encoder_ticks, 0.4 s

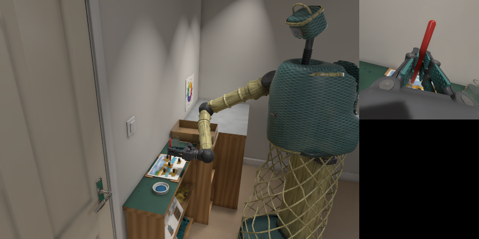R joints 51 40 89 111 -35 105 102, 742 -201 153, 87 -50 0, -50 -87 1, 12. Torso joints 795. Camera 1033 1162 944, -23 -89 -38, -97 24 1
2628,2503,3065,3312,1653,3244,3212,12,795

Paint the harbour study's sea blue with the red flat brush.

2640,2558,3082,3375,1668,3239,3191,0,793
